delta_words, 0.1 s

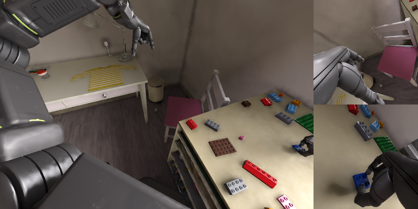R 620 464 158, 1 100 1, 70 -1 71, 16, tips 14 19 91, 14 58 92, 5 37 55, -8 34 49, -18 34 45. L -54 169 439, 0 100 0, -71 0 -70, 61, tips 13 11 103, 13 -89 104, 5 -36 63, -8 -34 56, -18 -33 50. Base. Head 23 48. Camera 1289, 0 75 66, 100 0 0

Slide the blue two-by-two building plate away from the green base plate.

R left 5 down 6 near 4 ccw 1 close 15t500507497i501490496m500501498r500501498l500500499 L right 0 open 1t500500500i501500500m500500501r500500501l500500501
